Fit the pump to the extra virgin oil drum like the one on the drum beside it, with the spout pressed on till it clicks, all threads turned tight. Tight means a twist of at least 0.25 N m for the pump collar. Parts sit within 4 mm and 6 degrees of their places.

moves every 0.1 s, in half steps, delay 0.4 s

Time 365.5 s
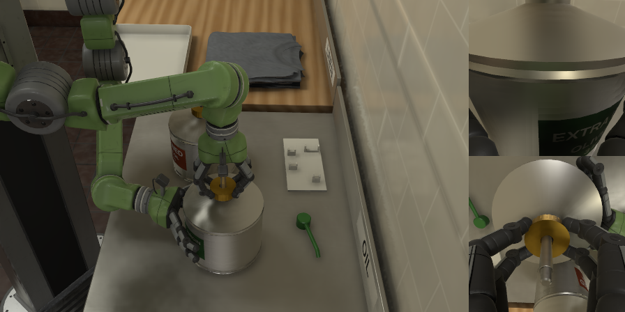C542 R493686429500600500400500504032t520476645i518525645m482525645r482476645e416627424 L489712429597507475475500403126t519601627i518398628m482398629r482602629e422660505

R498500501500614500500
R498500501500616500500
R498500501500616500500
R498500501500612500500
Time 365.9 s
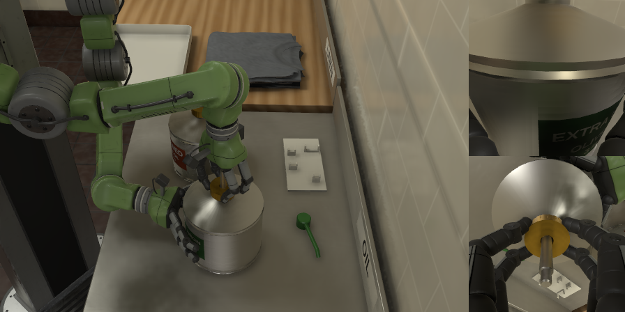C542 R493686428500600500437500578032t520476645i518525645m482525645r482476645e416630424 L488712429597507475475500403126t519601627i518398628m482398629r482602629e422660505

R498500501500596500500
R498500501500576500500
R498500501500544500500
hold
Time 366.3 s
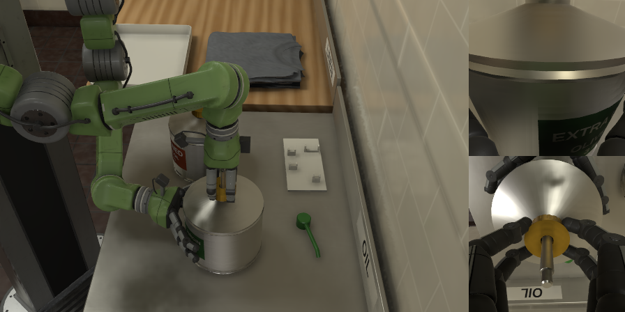C542 R493686428500600500516500599032t520476645i518525645m482525645r482476645e416632424 L489712429597507475475500403126t519601627i518398628m482398629r482602629e422660505

hold
hold
R498502501500502500500 Lt500494505i500507504m500506504r500494504
R498504501500506500500 Lt500489509i500513508m500512507r500488508
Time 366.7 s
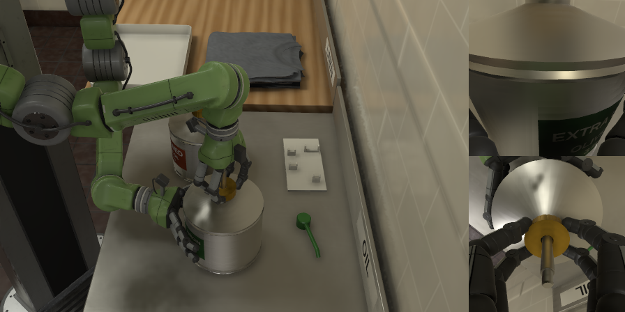C542 R493686428500600500565500576032t520476645i518525645m482525645r482476645e417633424 L489712429597507475475500403126t519601627i518398628m482398629r482602629e422660505

R496506501500510500500 Lt500488510i500513508m500512508r500487508
R496508501500510500500i501445460m501445460r501555461 Lt500488509i500512508m500512507r500488507
R496510501500512500500i501445460m501445460r501554461 Lt500490507i500510507m500510507r500491506
R496512501500516500500i501445460m501445460r501555461 Lt500496503i500501500m500504502
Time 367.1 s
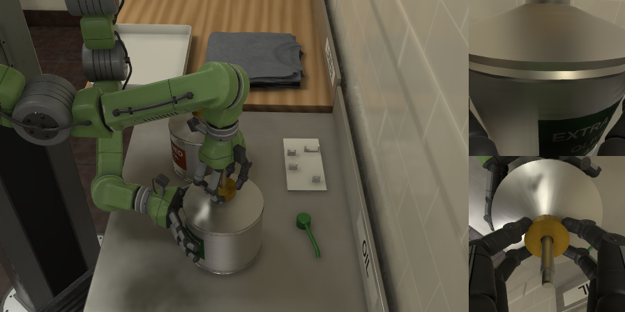C542 R493686428500600500567500574032t520476645i518525645m482525645r482476645e417633424 L488712429597507475475500403126t519598629i518401631m482401631r482599631e422660505

R496514501501518502500i501445460m501445460r501555461 Lt500499500i500504502r500499500
R496516501501520502500i501445460m501445460r501555461 Lt500495502i500511505m500509504r500493503
R496516501501522502500i501445460m501445460r501555461 Lt500491504i500519509m500517508r500486506
R496516499501524502500t498540476i501445459m501445459r501555460 Lt500488506i500523510m500521509r500482508
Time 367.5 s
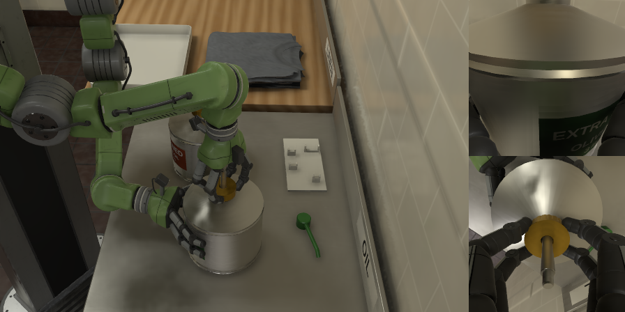C542 R493686428500600500573500568032t520476645i518525645m482525645r482476645e417633424 L488712430597507475475500403126t519587639i518410637m482411638r482587639e422660505

R494516502501526502500i501445459m501445459r501555460 Li500521509r500482507
R494514502500526500500i501445459m501445459r502555460 Lt500488505m500519508
R492514503501524502500i502445459m502444459r502555460
R492516503501524502500i502444459m502444459r502555460 Lt500488505r500483507
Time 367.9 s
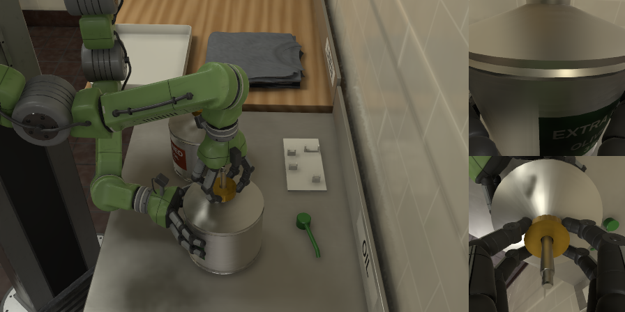C542 R493686428500600500583500556032t520476645i518525645m482525645r482476645e417633424 L488712430597507475475500403126t519587639i518412638m482413638r482586639e422660505

R491514505501526502500i502444458m502444458r502555459
R491514505501524502500i502444458m502444458r502555459
R491514505501518502500i502444458m502444458r502555459
R489514506501512502500i502444458m502444458r502555459
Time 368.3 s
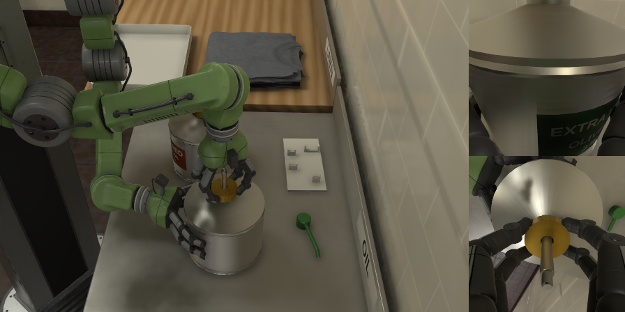C542 R493686428500600500591500541032t520477645i518525645m482525645r482476645e417634424 L488712429597507475475500403126t519586639i518413638m482414639r482585639e422660505

R489514506501510502500i502444458m502444458r502555459
R489514506501510502500i502444458m502444458r502555459
R487514506501510502500i502444458m502443458r502555459 Li500518508m500516507
R487514506501510502500i502444458m502443458r502555459
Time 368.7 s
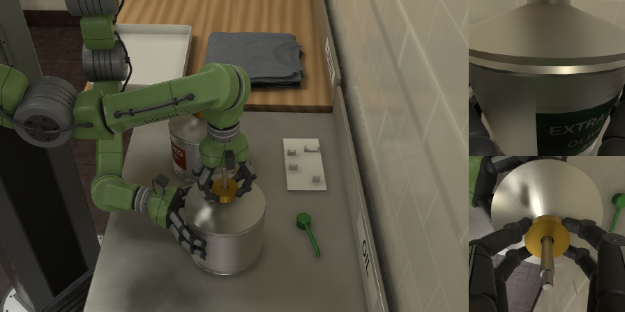C542 R494686428500600500596500527032t520477645i518525645m482525645r482476645e417634424 L488712429597507475475500403126t519586639i518413639m482414639r482585639e422660505

R487514506501516502500t498540476i502444458m502443458r502555459
R487514504501522502500i502444458m502443457r502555459
R487514504501524502500i502444458m502443457r502555459
R487514504501526504500i502444458m502443457r502555459
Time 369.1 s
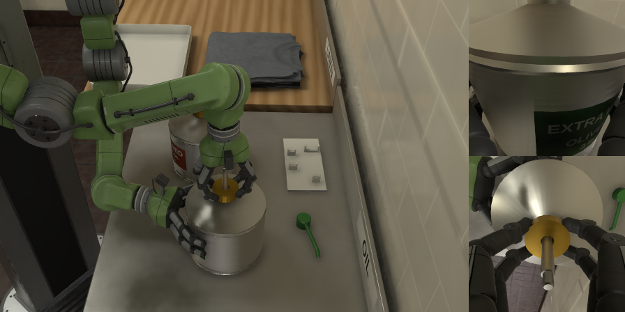C542 R494686428501600500598499521032t520477645i518525645m482525645r482476645e417634424 L488712429596507474474500403126t519586639i518414639m482415639r482585639e422660505

R487514506501520504500i502443458m502443458r502555460 Lt500487506i500516507m500514506r500483507
R487514506501514502500i502443458m502443457r502555459
R498498501500498500500i502443458m502443457r502555459 L498498501500500500500
Ri502443458m502443457r502555460
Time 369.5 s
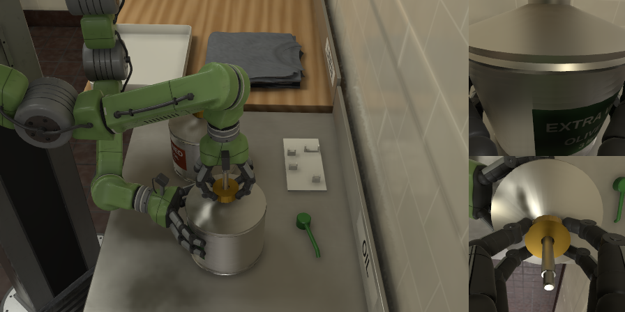C542 R494686428501600500600499507032t519477645i518525645m482526645r482476645e417635424 L488712429596507474474500403126t519586639i518415640m482416640r482585639e422660506

Ri502444458m502443457r502555459
Ri502444458m502443457r502555459
Ri502444458m502443457r502555459
Rt499532484i502453472m502452472r502546473 Lt500491504i500511505m500510504r500488505
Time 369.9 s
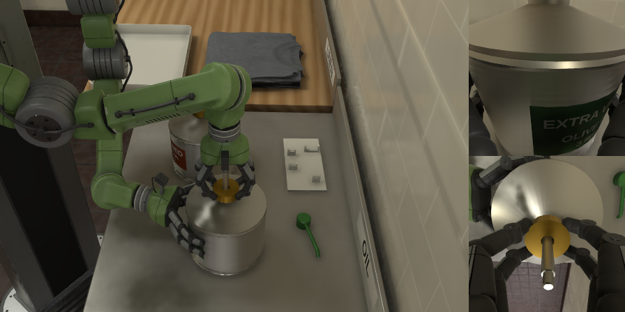C542 R494686428500600500600500504032t519477645i518525645m482525645r482476645e418634424 L488712430596507473472500404126t519585640i518415640m482416640r482584640e422660507

R492498501t499512496i501481494m501481494r501518494 Lt500497502i500504502m500503502r500496502
R492496501t500499500i500500501m500500501r500500501 Lt500501500i500499500m500499500r500501500
R494494500i500500501m500501500r500499500 Lt500501499i500499499m500499499r500502499
R494492500t500498500i500500499r500498500 L494500500t500502498i500498498m500498498r500502498
R496492499t500498500i500500499m500500499r500498500 L478500505500498500500t500502498i500498498m500498498r500502498
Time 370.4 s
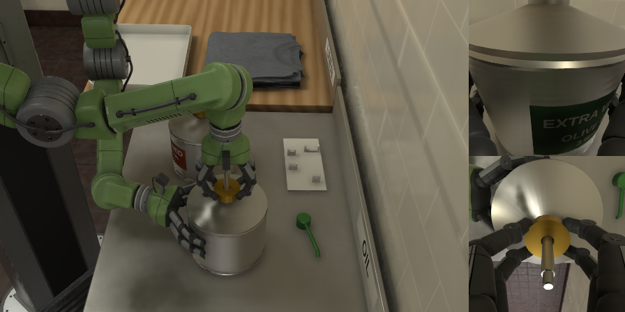C542 R495686428500600500600500503033t519477645i518525645m482526645r482476645e418634424 L488712430596507473473500404126t519585640i518415640m482416640r482584640e422660507

R496488499t500494500i500503499m500503499r500493500 L458500512500496500500t500506495i500494496m500494496r500506496
R496468499t499492501i500505500m500504500r500492501 L432498524499502504500t500511491i500488492m500487492r500514492
R496444499i500506500m500505500 L419498535500508506500t500512490i500486491m500486491r500514491
R492418494499502498500t499496501i500504500m500503500 L423498542503514509500t500509493m500489493r500511493
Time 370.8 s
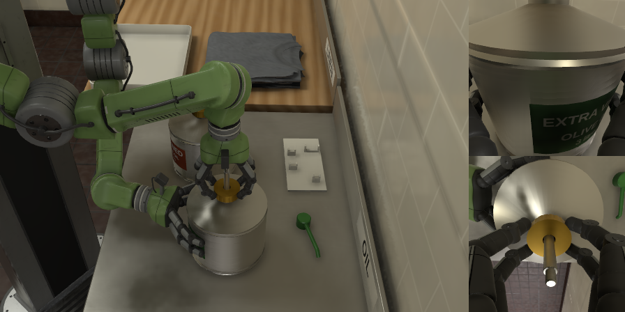C542 R494686428500600500600500503039t519475645i518530646m482530647r482474646e417634424 L487712430596507474474500404126t519587638i518413639m482414639r482586639e422660506

R486406482499504498500i500501500m500501500r500498500 L437498538504516511500
R468424447499508492500 L451500529503514509500
R447454414499514485500t500499500e440510465 L464500518504508505500e521496512
R434476395498520480500e422530462 L477498508503504503500
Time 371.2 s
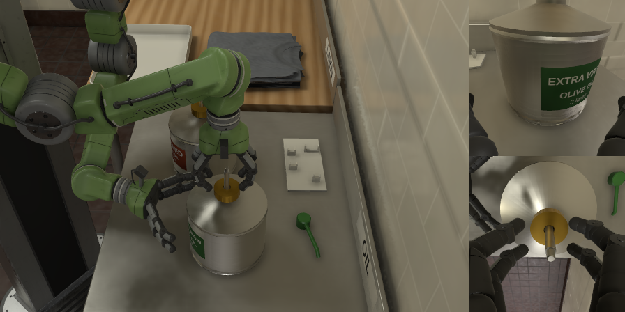C542 R494677428501600500600499503052t519467646i518535646m482535646r482467646e418632424 L473712435595510471471499404126t519598629i518401631m482401631r482599631e426659512

R430484390495522478500e419538466
R429494393492522477500
R432502396492524477500
R434506395491524478500
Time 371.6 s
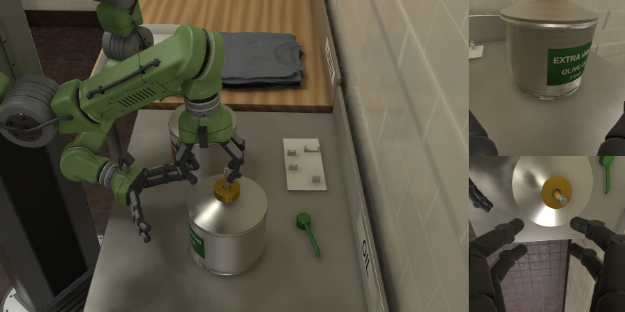C542 R487663415509600499599491495053t518466646i518535646m482535646r482465646e412631420 L464712441591517463463500407126t519601627i518399629m482398629r482603628e433656519

R435508399489522480500 L500500500
R441508410490520482500
R449506422491516486500
R462504441493512492500
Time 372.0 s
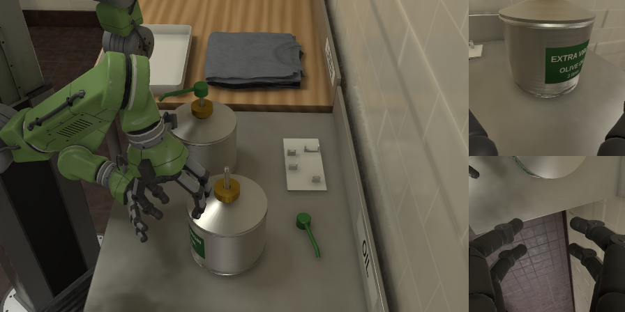C542 R473662392526596492594473480054t518465646i518535646m482535646r482465646e395640413 L463712440591518463462500407126t519601627i518399629m482398629r482603628e434656519

R472502459494508496500
R485500480
hold
hold
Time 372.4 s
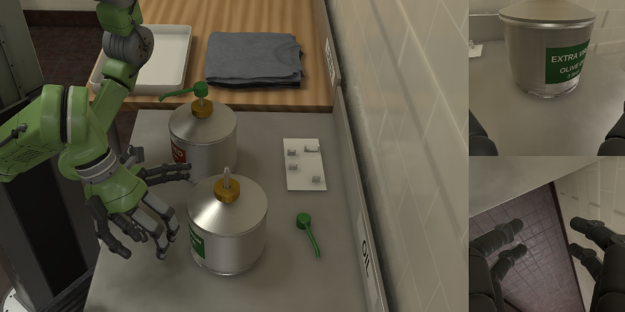C542 R463663374536592483587460470054t518465646i518535646m482535646r482465646e382648411 L464712440591518463462500407126t519601627i518399629m482398629r482603628e434656519

hold
R498498501
Lt500499501i500500501m500501501r500498501
Lt500493507i500507506m500508507r500492507
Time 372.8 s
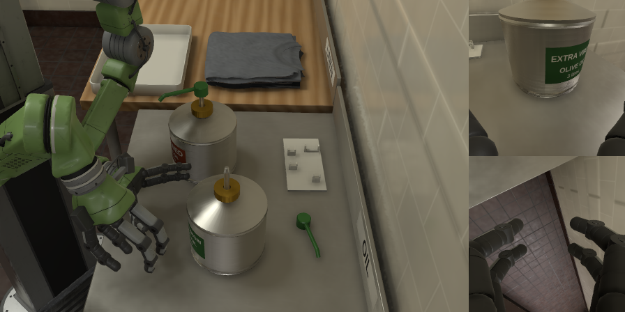C542 R460664370537591480585458468054t518465646i518535646m482535646r482465646e380649411 L464712440591518463462500407126t519601627i518399629m482398629r482603628e434656519

Lt500483514i500518513m500518513r500482513
Lt500477516i500525515m500524515r500476515
Lt500480512i500522512m500522512r500478512
Lt500488507
Li500506503r500494503
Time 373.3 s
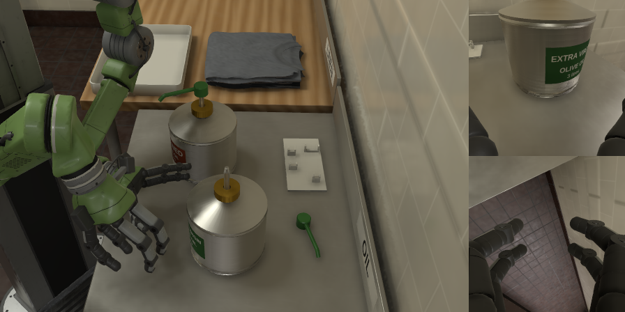C542 R460664370537591480585459469054t518465646i518535646m482535646r482465646e380649411 L464712440591518463462500407126t519599629i518399630m482399630r482600630e434656519

hold
hold
L496474506497494503500t500494500i500507501m500507501r500493501
L493444511492488509500t500489499i500512500m500512500r500487500
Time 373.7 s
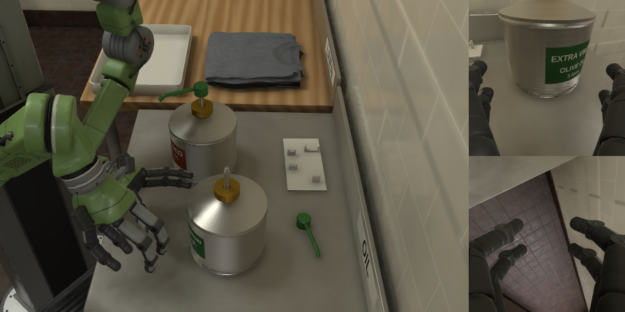C542 R460664370537591480585459469054t518465646i518535646m482535646r482465646e380649411 L464712440591518463462500407126t519576645i518424645m482424645r482576645e434656519

L498412513486478515500t500489500i500512500m500512500r500488500
L508392516482468521500t500491499i500510499m500511499r500490499
L520388517477462525500t500493500i500511500m500512500r500489500
L530396515475458527500t500494500i500511500m500512500r500488500
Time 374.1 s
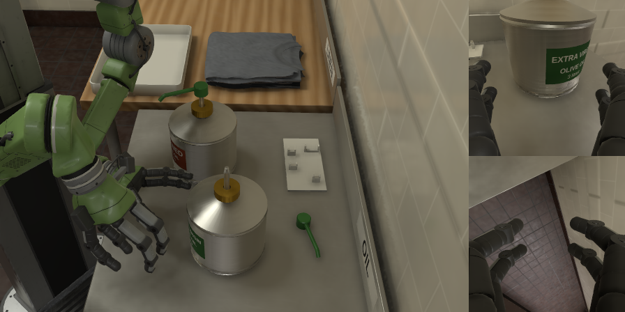C542 R460664370537591480585459469054t518465646i518535646m482535646r482465646e380649411 L463710441592518464464499407126t519573647i518427647m482427646r482573647e435656520

L542410512475456527500t500494500i500512500m500513500r500488500
L549426509475458527500t500493500i500512500m500512500r500488500
L556438509475458527500t500492500i500512500m500512500r500488500
L559448508476458529500t500492500i500512500m500512500r500488500
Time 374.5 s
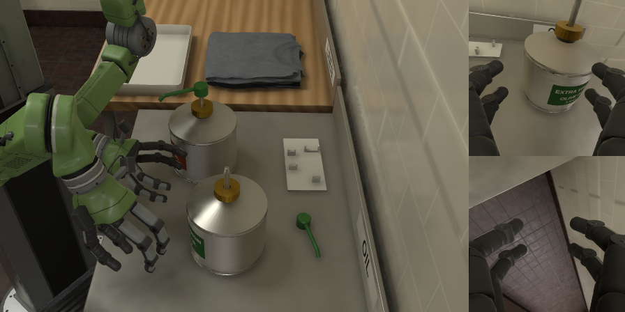C542 R460664370537591480585459469054t518465646i518535646m482535646r482465646e380649411 L465690444594529480485483403101t519559646i518442647m482443646r482558647e435653526

L565456506476458529500t500491500i500512500m500512500r500488500
L569464505475458527500t500491500i500512500m500512500r500488500
L570472502475458527500t500491500i500512500m500510500r500489500
L572480502474458530500t500489500i500505500m500505500r500495500
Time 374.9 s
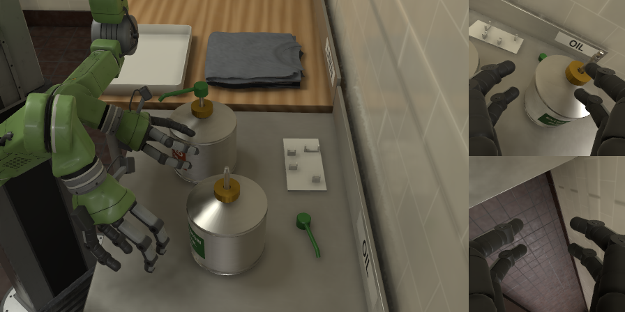C542 R460664370537591480585459469054t518465646i518535646m482535646r482465646e380649411 L475675447588547501520466408079t519551647i518456647m482458646r482543647e425653523

L574488501474458530500t500488500i500505500m500504500r500496500
L577494502475458527500t500488500
L577502502475458527500t500498500i500507499m500507499r500493499
L578508500476458529500t500499500i500501500m500501500r500499500
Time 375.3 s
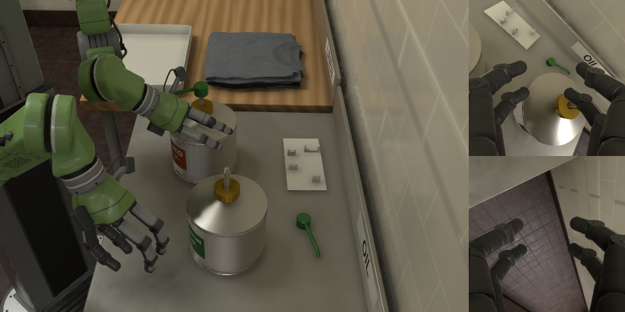C542 R460664370537591480585459469054t518465646i518535646m482535646r482465646e380649411 L489667449573566516554458427054t519540647i518470647m482471647r482530647e420655506

L578518500476460529500t500498499i500503499m500502499r500497499
L577526498473460528500t500491498i500508498m500507498r500492498
L575540496473460528500t500499500i500499500m500499500r500501500
L574552495473460528500t500500501i500497501m500497501r500503501
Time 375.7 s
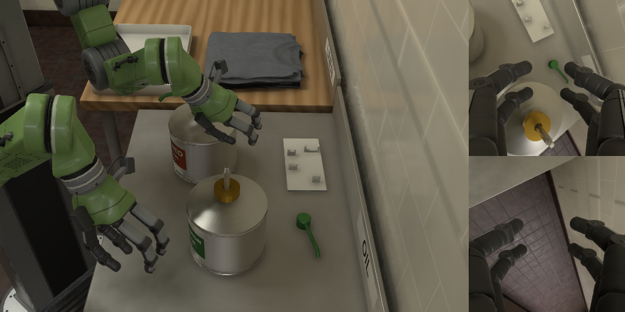C542 R460664369537591480585459469054t518465646i518535646m482535646r482465646e380649411 L505667449551583521581462456036t519527647i518475647m482475646r482525647e430652488

L571570493475460527500t500502501i500494501
L568586490475460527500
L556602486480468521500
L543608484484476514500
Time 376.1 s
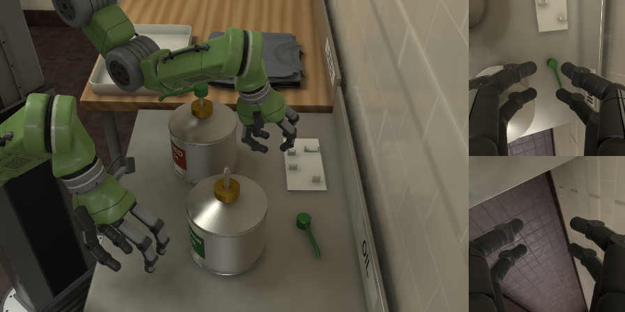C542 R460664370537591480585459469054t518465646i518535646m482535646r482465646e380649411 L521673449526595517596476489026t519523645i518481645m482480645r482520645e448644479

L527604485491488505500
L512590485496496499500
L502570487
L497550491
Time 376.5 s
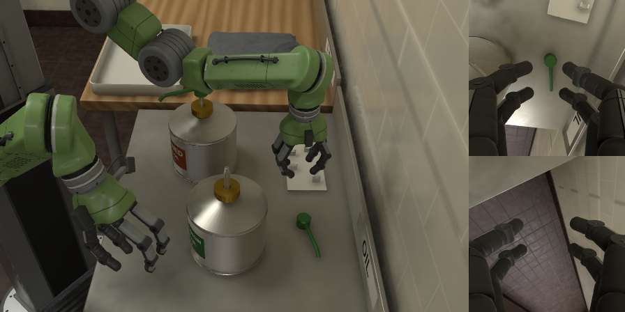C542 R460664370537591480585459469054t518465646i518535646m482535646r482465646e380649411 L536691446502600504598497519034t519525647i518475646m482475646r482525647e465639477

L496526493
L495510497
hold
hold
